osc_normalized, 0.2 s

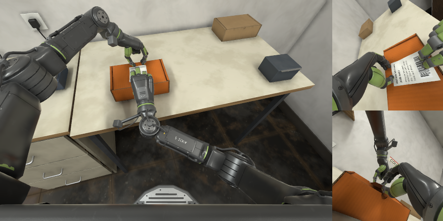R 538 114 107, 91 17 -39, 37 11 92, 16, tips 16 29 125, 23 61 125, 6 61 125, -10 40 65, -22 39 59. L 655 130 89, 0 -1 -100, -45 89 -1, 25, tips 18 -29 123, 24 -69 124, 6 -70 124, -10 -41 62, -21 -40 56. Base. Head 0 55. Camera 93 1 516, 57 0 -82, 0 -100 0

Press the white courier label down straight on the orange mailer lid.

[-0.007, 0.000, 0.000, 0.000, 0.000, 0.000, 0.73, -0.001, 0.007, -0.001, 0.000, 0.000, 0.000, 0.000, 0.000, 0.000, 0.000, 0.000, 0.000, 0.000, 0.001, 0.008, 0.000, 0.000, 0.000, 0.000, 0.000, 0.000, 0.38, 0.000, 0.021, 0.003, 0.000, 0.000, 0.000, 0.000, -0.007, 0.005, 0.000, -0.007, -0.001, -0.001, -0.001, -0.006, 0.000, 0.000, 0.000, 0.000, 0.000]
